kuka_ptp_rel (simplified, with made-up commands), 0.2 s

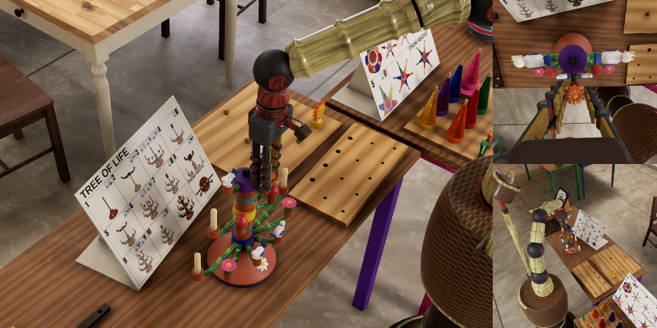R joints -52 15 22 78 0 65 44, 408 492 343, -1 -1 -100, 15 -99 1, 33. Torso joints 267. Base. Camera -285 1311 1387, 49 -53 -69, -71 -71 4

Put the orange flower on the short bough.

PTP_REL {A1 0.01, A2 0.03, A3 0.18, A4 0.14, A5 0.00, A6 -0.35, A7 -0.01}
GRIP(25.8)
